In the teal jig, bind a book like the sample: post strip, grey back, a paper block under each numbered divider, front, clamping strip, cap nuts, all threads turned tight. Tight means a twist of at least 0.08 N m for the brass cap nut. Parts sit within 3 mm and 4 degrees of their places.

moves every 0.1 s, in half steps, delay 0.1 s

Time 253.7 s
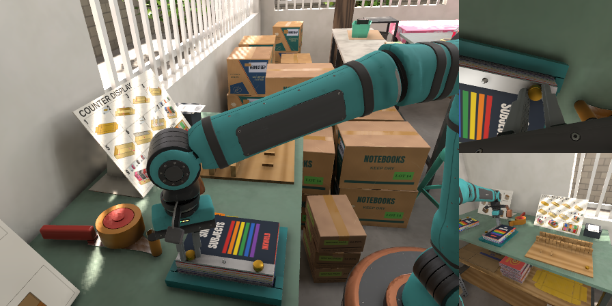C531 R474623356500600500401500488019

R502498500498652500500
R502498499498654501500
R502498499498646501500
R503498500500608500500
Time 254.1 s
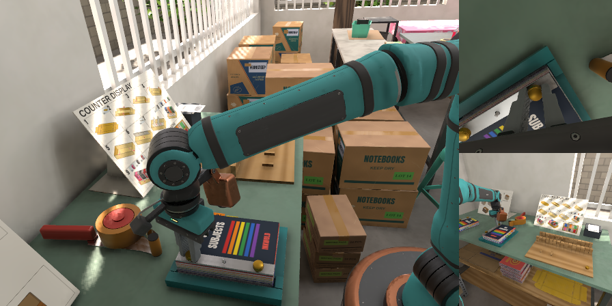C531 R474623356500600500423500564019

hold
hold
hold
hold
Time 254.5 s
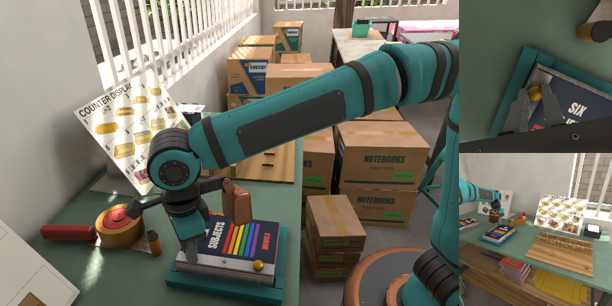C531 R474623356500600500460500592019

R502498501500502500500
hold
hold
R502498501500500500510
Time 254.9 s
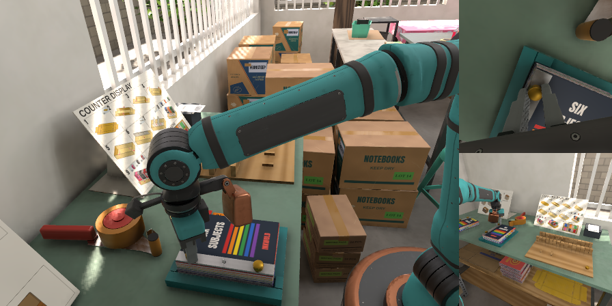C531 R474623356500600500461500592019

hold
hold
hold
R502498501500492500500
R502498501500454500500
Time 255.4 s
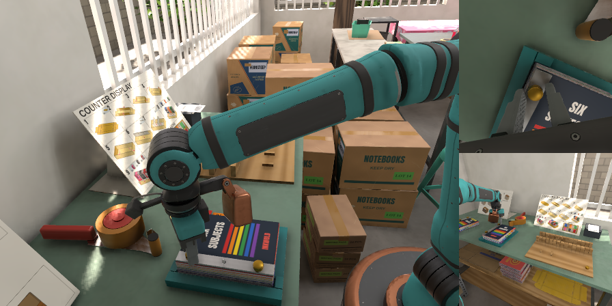C531 R474623356500600500461500592029

R502498501500410500500
R503496499500372500500
R501496498500354500500
R501496499500348500500
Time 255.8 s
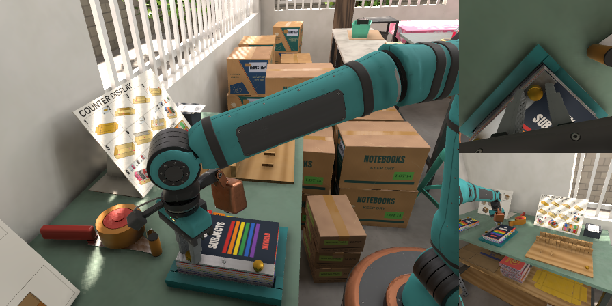C531 R474623356500600500424500565029

R500498500500346500500
R503498501501346502500
R502498502500346502500
R502498500502346502500
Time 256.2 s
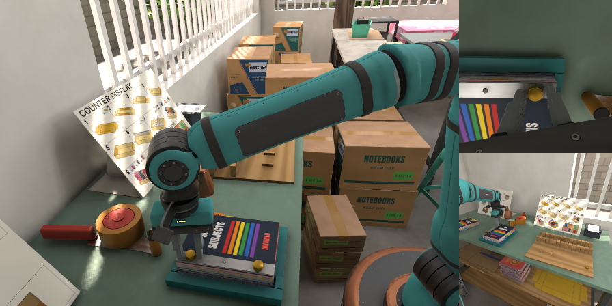C531 R474623356500600500401500489029

R502498500502344500500
R502498501502344501500
R502498501500344500500
R503496500500346500500
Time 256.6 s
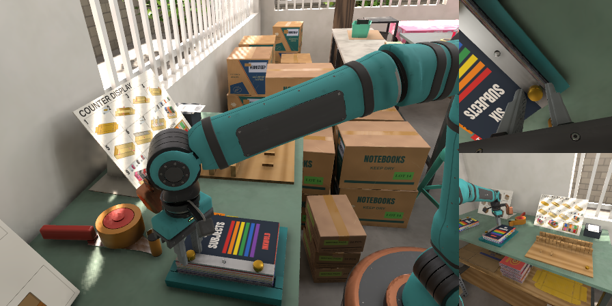C531 R474623356500600501441500419029

R503496501500346500500
R502498499500346500500
R502498500500344500500
R502498500500344500500
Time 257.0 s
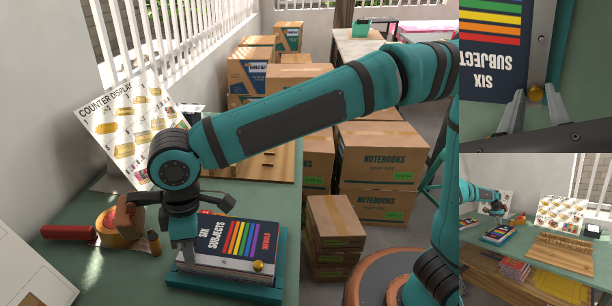C531 R474623356500600500530500405029

R502498501500344500500
R502498501500346500500
R501498501500346500500
R501498502500346500500
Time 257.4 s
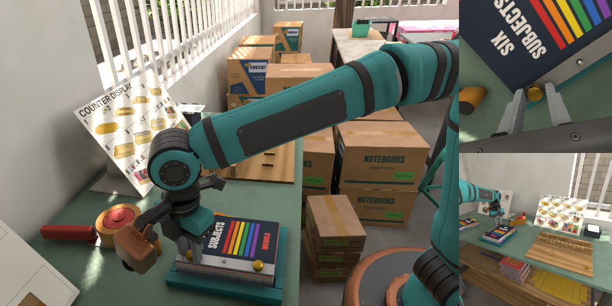C531 R474623356499600500586501449029

R501496502500346500500
R502496500500344500500
R502496500500344500500
R502498500500344500500
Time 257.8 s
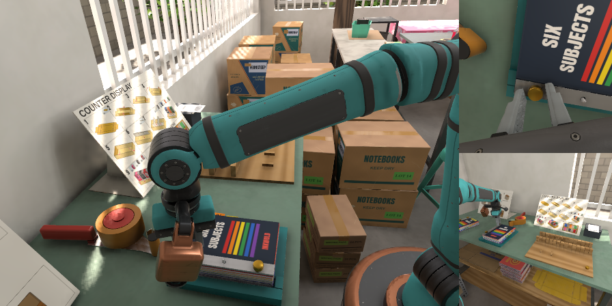C531 R474623356499600500596501529029

R502498501500354500500
R502498501501392498500
R500498500501436499500
hold
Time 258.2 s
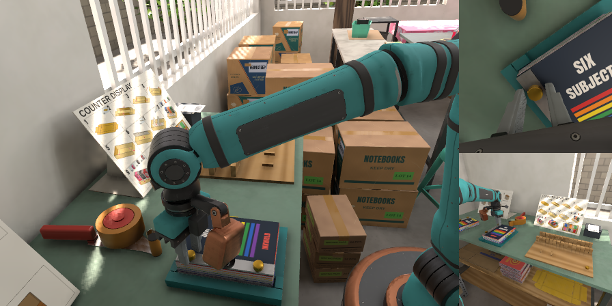C531 R474623356500600499553501585029

R502498499
hold
R503498501500500500484
hold
